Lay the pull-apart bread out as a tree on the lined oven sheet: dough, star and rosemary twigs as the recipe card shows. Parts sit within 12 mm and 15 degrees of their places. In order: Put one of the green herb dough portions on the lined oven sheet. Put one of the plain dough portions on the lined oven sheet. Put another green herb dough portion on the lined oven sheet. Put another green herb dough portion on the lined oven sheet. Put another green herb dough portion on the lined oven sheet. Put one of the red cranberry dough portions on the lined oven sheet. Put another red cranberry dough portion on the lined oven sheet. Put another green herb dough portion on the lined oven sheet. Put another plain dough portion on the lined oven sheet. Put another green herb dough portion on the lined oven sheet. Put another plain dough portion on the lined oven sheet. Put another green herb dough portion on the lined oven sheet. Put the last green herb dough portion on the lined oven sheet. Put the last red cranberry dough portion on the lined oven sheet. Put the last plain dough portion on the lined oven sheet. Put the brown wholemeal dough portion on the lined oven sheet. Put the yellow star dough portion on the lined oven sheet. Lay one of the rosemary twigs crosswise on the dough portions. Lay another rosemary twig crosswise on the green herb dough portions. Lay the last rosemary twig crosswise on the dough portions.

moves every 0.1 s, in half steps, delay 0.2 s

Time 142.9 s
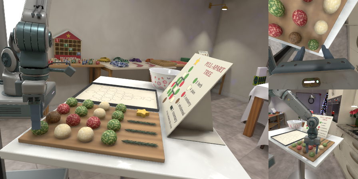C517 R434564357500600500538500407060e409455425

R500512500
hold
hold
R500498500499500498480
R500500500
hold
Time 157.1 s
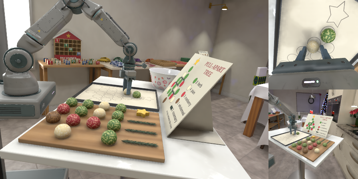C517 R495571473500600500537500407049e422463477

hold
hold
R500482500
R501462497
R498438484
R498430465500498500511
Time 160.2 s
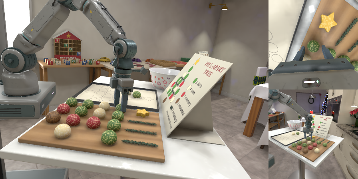C517 R490568406500600500545500411060e427462447

hold
hold
R501500502500500500480
hold
hold
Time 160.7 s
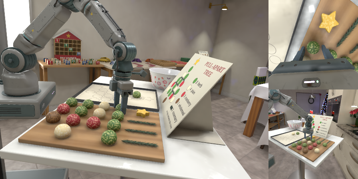C517 R490569406500600500545500411060e428464447

R500500500
hold
hold
R500482500
R500462504
R502442533
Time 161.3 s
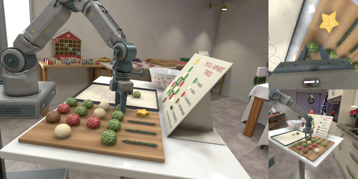C517 R490570406500600500545500411040e428464448

R505442564500502500500
R506458596500504500500
R508482612500506500500
R507498621500506500500
R508500621500506500500
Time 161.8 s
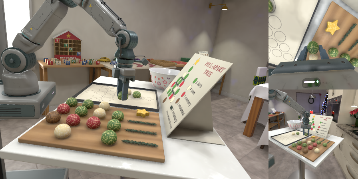C517 R491558417500600500544500410040e422458453

R507500617500506500500
R508502612500506500500
R506512596502506499500
R504520575e503510537
R503524544e508512527
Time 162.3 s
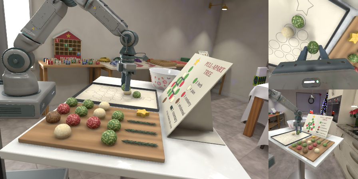C517 R493558447500600499539500408040e418457465

R502524523e510510515
R500516506e508506504
Re504502500
hold
hold
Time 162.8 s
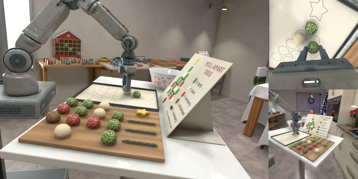C517 R493563458500600500538500407040e419459471

R499500498
hold
R500502500
R499512498
R499524498
R499534498
R500534500
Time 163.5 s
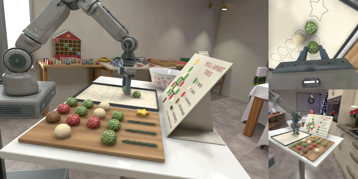C517 R493565458500600500537500407040e420459471

R500528500
R500518500500500500508
R500508500
hold
hold
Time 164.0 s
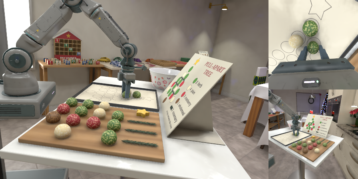C517 R493572458500600500538500407049e423462471

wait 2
R500482500
R499460498
R498434484
R497426463498498501512
R496444427
R495472400500496500500
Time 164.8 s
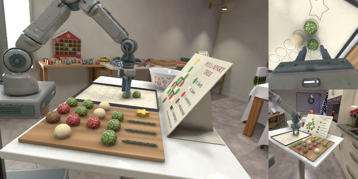C517 R493565457500600500538500407048e420459470

R493492383
R490498382500496500500
R491500384500496500500
R493500383500494500500e520510456
R493500383
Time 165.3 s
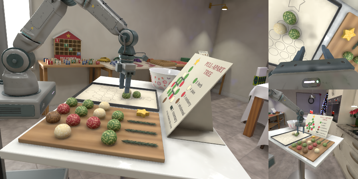C517 R491557433500600500540500408060e419457459

R491502384498496501500
R492502388500496500500
R492502392500496500500
R494506408
R494512427498498501500
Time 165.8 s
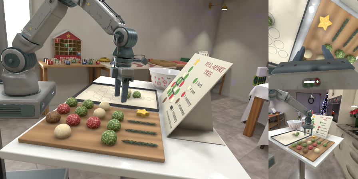C517 R489557404500600500544500410060e423460447

R497520456
R499522479
R500514496
hold
hold
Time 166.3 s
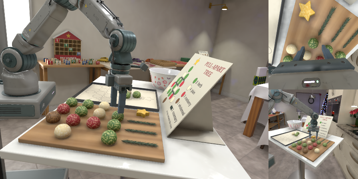C517 R488561388500600500545500411060e427464439

hold
R501510502
R501522502
R501532502
R500534500
R500528500
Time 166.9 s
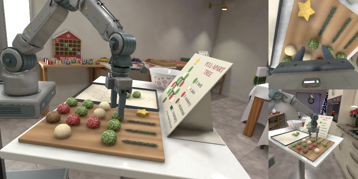C517 R488563388500600500545500411060e428464438

R500520500
R500510500
hold
hold
R500500500500500500480
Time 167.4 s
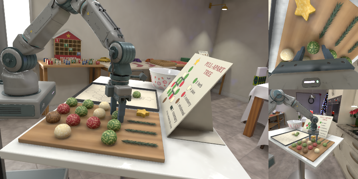C517 R488569388500600500545500411060e431467438

hold
hold
hold
hold
hold
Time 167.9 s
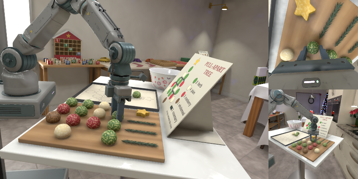C517 R488569388500600500545500411042e431467438

R500484500
R500464504e490488512
R499444526
R497440555500502500500
R497456584500504500500
R495478602500506500500
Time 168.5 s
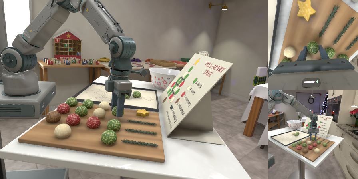C517 R488563390500600500545500411041e428464440

R495494613500508500500
R496498615500510500500
R496500615500510500500
R496500615500510500500
R493500614502510499500
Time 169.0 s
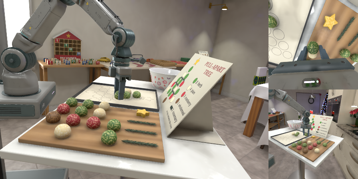C517 R487557415500600500540500408041e420457452

R493500614503510501500e478492549
R495500613500510500500
R496500615500510500500
R495498613500510500500
R494498611502508499500
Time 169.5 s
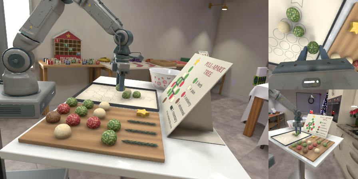C517 R486558444500600500531500405041e414454465

R496502610500508500500
R496504604500506500500
R497512584500504500500
R496522563502504499500
R497526537
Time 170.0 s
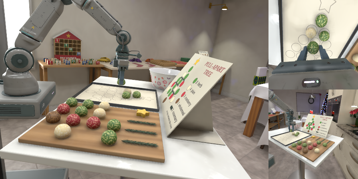C517 R485558472500600499524499403041e410454475

R498524518
R500514504
R500506500
hold
hold
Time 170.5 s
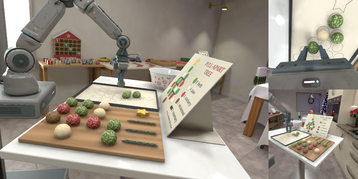C517 R485563481500600500522500403041e411456479

hold
R501512497
R501526497
R500536500
R500534500
R500526500
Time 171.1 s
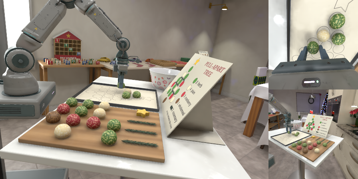C517 R485567481500600500522500403041e412457479

R501518497500500500508
R500510500
hold
hold
hold
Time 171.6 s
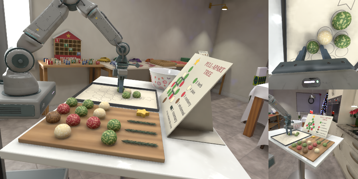C517 R485572481500600500522500403049e415459480

hold
R500480500
R500458496e480488497
R501434478
R501426457500498500511
R503444422500496500500
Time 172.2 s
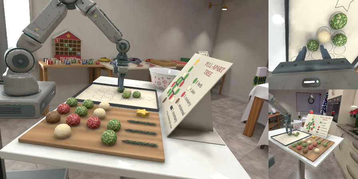C517 R485567480500600500523500403049e413458480

R503474394501494502500
R502494380501494502500
R504500377500492500500
R502500380498492501500
R502500380498492501500
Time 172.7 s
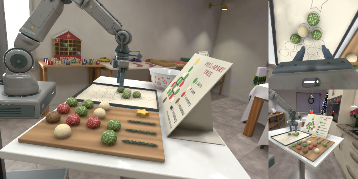C517 R485557458500600501527501404060e411454470

R504500379500492500500e522506462
R503500377500490500500
R502500380500490500500
R502500380500490500500
R502500378500492500500
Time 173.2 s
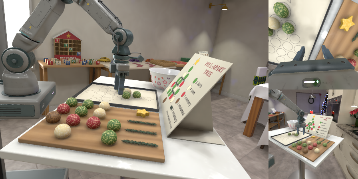C517 R486557427500600501534501406060e416455459

R504502379498492501500
R504502379497492499500
R503500382499492498500
R501500382500494500500e530532444
R503500388500494500500
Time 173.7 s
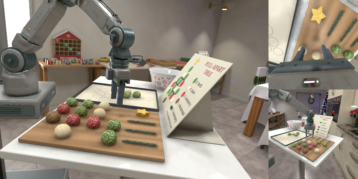C517 R486557396500600500541500409060e423459445

R504506402
R503510422
R501518451500498500500
R500522477
R500516494
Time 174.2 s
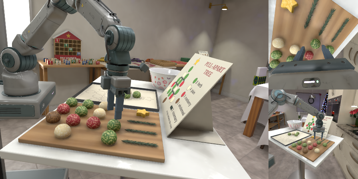C517 R487559372500600501545501410060e429467431

hold
hold
hold
hold
R499510503
R499522503
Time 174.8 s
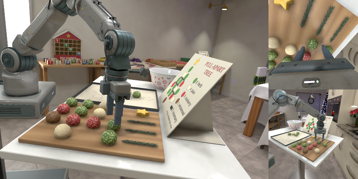C517 R487561370500600501545501411060e431470429

R500532504
R499534503
R500528500
R500520500
hold
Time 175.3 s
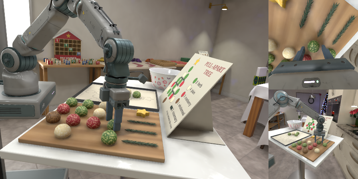C517 R487568371500600500545501411060e432471428

hold
hold
R500500500499500498480
hold
hold
hold
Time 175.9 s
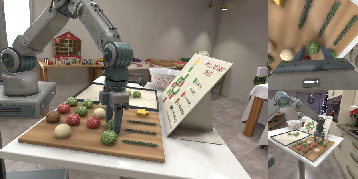C517 R487569371500600500545500411060e433472428

hold
hold
hold
hold
R500484500
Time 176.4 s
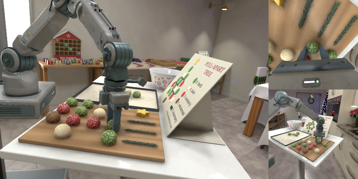C517 R487569371500600500545500411041e433472428

R500464504
R498444530
R497442561500502500500
R497458591
R497480606501504502500e474464567
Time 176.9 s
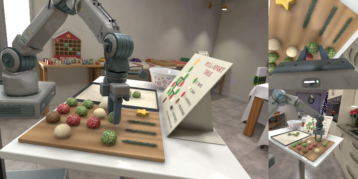C517 R487562374500600500545500411040e430469430

R496496615501506502500
R494500617500506500500
R494500617500506500500
R496498615
R496498617500506500500
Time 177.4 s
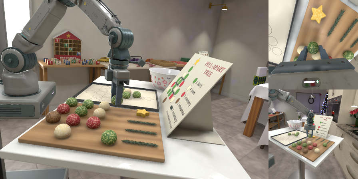C517 R486558402500600500541500409040e423459445

R496500615500506500500
R494500615500506500500
R496500617500506500500
R496498617e478494549
R496498615501504502500
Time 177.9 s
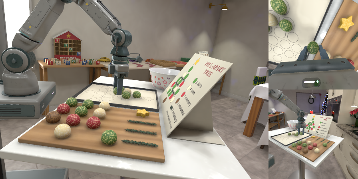C517 R485558431500600500537500407040e415454458

R495502613501504502500
R497504606502504499500
R497510589502504499500
R498518569
R498524541
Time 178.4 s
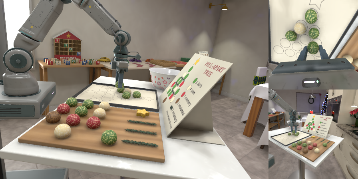C517 R484558459500600500533500406040e410453469

R499524520500500500500
R500516504
hold
hold
hold
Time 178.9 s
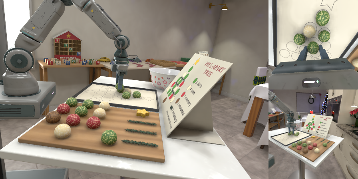C517 R484563467500600500532500405040e412455473

hold
R500512500
R499524498
R499534498
R499534498
R500528500
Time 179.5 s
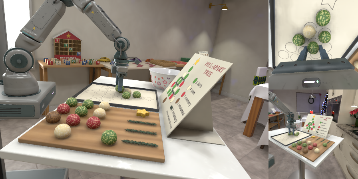C517 R484566467500600500532500405040e413456473

R500518500500500500508
R500508500
hold
hold
hold
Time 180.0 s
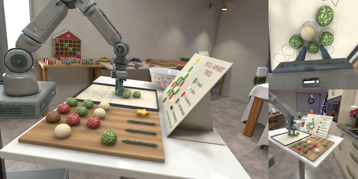C517 R484572467500600500532500405048e416458474

hold
R500482500
R499460498
R497436482
R494426460500500500512
R489444425
R486472399500498500500
R485494384e499492464
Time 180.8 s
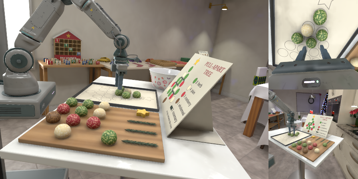C517 R483561463500600500532500405048e410454470

R484500382500498500500
R483500385
R482500383498498501500
R484500382498498501500
R484500382500498500500
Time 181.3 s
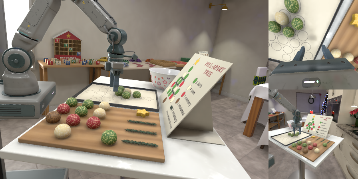C517 R479557436500600500534500406060e409451460

R484500382500498500500
R482500383500498500500
R483500385
R485500384500498500500e526518456
R483500385
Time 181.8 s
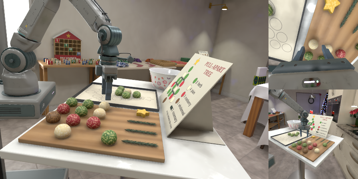C517 R475557406500600500536500407060e413453449

R483502391498498501500
R487506407
R490512427
R495518457
R497520480
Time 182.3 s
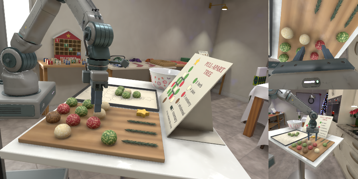C517 R470557378500600500537500407060e419458437

R500514494
hold
hold
hold
R500512500
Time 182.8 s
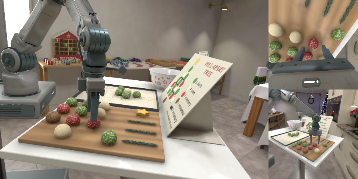C517 R470561372500600500537500407060e422460433

R500524500
R502532499
R502532499
R500528500
R500520500
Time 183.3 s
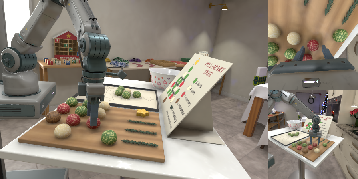C517 R470566372500600500537500407060e423462432

R500510500
hold
hold
R500500500500500500480
hold
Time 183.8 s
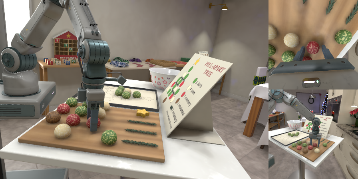C517 R470569372500600500537500407060e425463431

hold
hold
hold
hold
R500484500
R500464504
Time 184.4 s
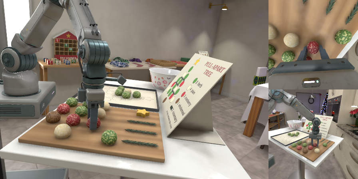C517 R470569372500600500537500407041e425463431

R503444526
R508440555
R512456585e471470555
R514480601
R518496611
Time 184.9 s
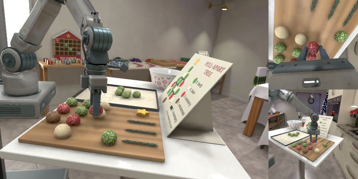C517 R471559379500600500537500407041e420459435

R518498611
R516498613
R516498613
R516500613
R516500611
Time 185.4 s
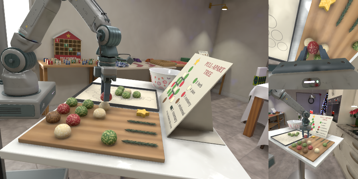C517 R475558407500600500537500407041e414453449

R516500611
R518500611
R516502607e493500543
R514504601
R512512585
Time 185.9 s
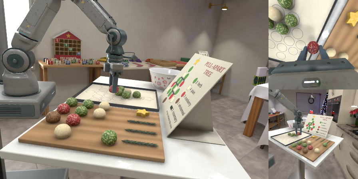C517 R479558435499600500537500407041e410452459

R509520565
R507524536
R502524516
R500514504
R500506500
